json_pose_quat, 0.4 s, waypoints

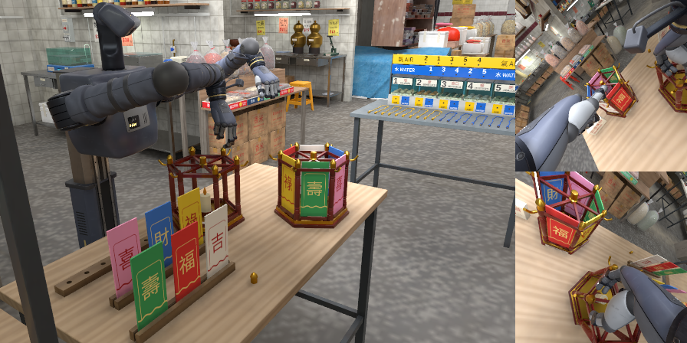R 382 116 259, -30 12 -95, 81 -49 -32, 40, tips 14 19 124, 24 74 125, 7 74 126, -10 41 63, -21 39 58. L 447 339 352, 0 0 -100, -87 50 0, 0, tips 65 -96 80, 22 -49 70, 5 -50 73, -12 -46 68, -29 -45 60. Base. Camera 1018 -1141 652, -35 87 -34, 93 37 -1
{"right": {"position": [0.382, 0.116, 0.259], "rotation": [0.129, -0.858, -0.486, 0.100], "gripper": 0.040, "thumb": [0.014, 0.019, 0.124], "index": [0.024, 0.074, 0.125], "middle": [0.007, 0.074, 0.126], "ring": [-0.010, 0.041, 0.063], "little": [-0.021, 0.039, 0.058]}, "left": {"position": [0.447, 0.339, 0.352], "rotation": [0.001, -0.500, 0.866, 0.000], "gripper": 0.000, "thumb": [0.065, -0.096, 0.080], "index": [0.022, -0.049, 0.070], "middle": [0.005, -0.050, 0.073], "ring": [-0.012, -0.046, 0.068], "little": [-0.029, -0.045, 0.060]}, "base": [0.000, 0.000, 0.000]}

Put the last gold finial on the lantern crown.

{"right": {"position": [0.424, 0.055, 0.276], "rotation": [0.108, -0.891, -0.433, 0.087], "thumb": [0.015, 0.020, 0.124], "index": [0.024, 0.073, 0.125], "ring": [-0.010, 0.040, 0.065], "little": [-0.021, 0.039, 0.060]}, "left": {"position": [0.448, 0.338, 0.351], "rotation": [0.000, -0.494, 0.870, -0.004], "thumb": [0.061, -0.097, 0.079], "index": [0.022, -0.050, 0.072], "middle": [0.005, -0.050, 0.075], "ring": [-0.012, -0.047, 0.070], "little": [-0.029, -0.047, 0.063]}}
